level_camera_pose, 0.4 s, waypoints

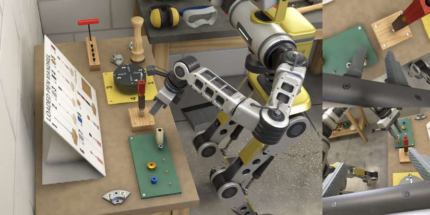R -19 755 1430, 37 54 -76, -92 11 -37, 110. L 12 1015 1141, -40 90 17, 43 2 90, 34. Base. Camera 1146, 2 66 75, 100 -3 0
R495689608537554424408511463110 L503754535460590517543502590034 B500500500

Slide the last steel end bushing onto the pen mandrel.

L506762521475591532579500561034
